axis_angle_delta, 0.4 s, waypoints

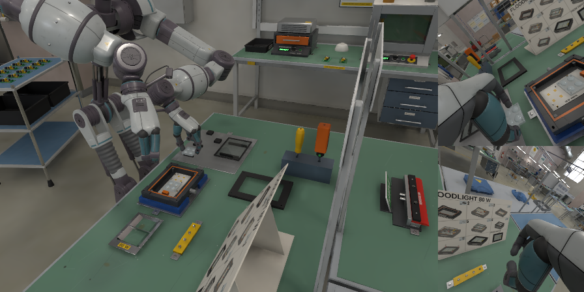R 703 -491 1108, 1 0 -100, 70 -72 1, 4, tips 25 41 133, 27 76 135, 9 54 93. L 546 -127 893, 2 1 -100, -99 -10 -2, 28, tips 21 -25 153, 22 -91 154, 9 -55 81. Base. Camera 1210 -995 1550, -44 73 -51, 87 50 -3

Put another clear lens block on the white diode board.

right position: 0.0 0.0 0.0; rotation: 0.99 0.04 0.15 0.1; gripper: 0.4; thumb: 0.0 0.0 0.0; index: 0.0 0.0 0.0; middle: 0.0 0.0 0.0
left position: 2.4 -9.1 -0.5; rotation: -0.69 -0.68 -0.25 0.4; gripper: 1.3; thumb: 0.0 -0.5 0.0; index: 0.0 0.5 0.0; middle: 0.0 0.0 0.0
base: -0.1 0.0 -0.1
